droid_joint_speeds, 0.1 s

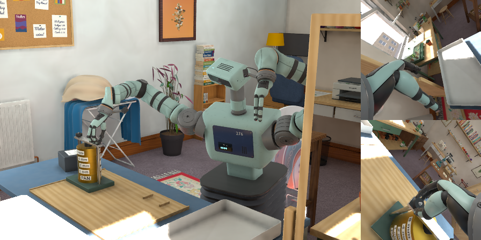R joints 58 118 -36 110 117 -69 51, 489 -447 1041, -1 0 -100, 99 -15 -1, 19, tips 6 24 103, 20 53 104, 4 58 105. L joints 153 83 -88 106 146 -126 112, 449 238 1233, 0 0 -100, -96 -27 0, 81, tips 13 10 103, 18 -89 104, 3 -90 105. Torso joints 154. Base. Camera 1779 761 1557, -82 -51 -24, -53 85 1

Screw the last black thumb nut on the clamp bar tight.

[-0.02, 0.02, 0.04, 0.04, -0.06, -0.06, 0.27, 0.95, 0.018, -0.002, 0.000, 0.000, 0.000, 0.000, 0.000, 0.000, 0.000, 0.01, 0.01, 0.00, 0.01, 0.01, -0.01, 0.01, 0.00, 0.000, 0.000, 0.000, 0.000, 0.000, 0.000, 0.000, 0.000, 0.000, 0.000, 0.000, 0.000, 0.00]
